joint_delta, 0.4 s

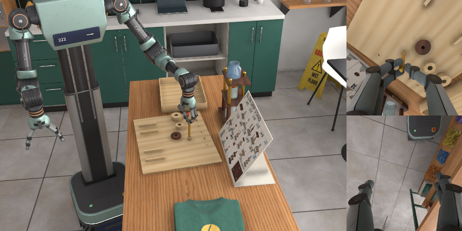R joints 10 8 104 8 -114 -88, 458 -274 236, 0 0 -100, 0 100 0, 126, tips 0 -75 146, 12 74 147, -12 74 147. L joints 11 28 77 28 -89 20, 468 436 139, 0 0 -100, -90 -44 0, 0, tips 0 8 145, 12 -11 147, -12 -7 146. Torso joints 928. Base. Camera 1920 -254 1230, -77 32 -55, 41 91 -4

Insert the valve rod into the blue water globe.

R500500500499500500500 L499568590570419538500t500495498i500504499m500503499 B500500500
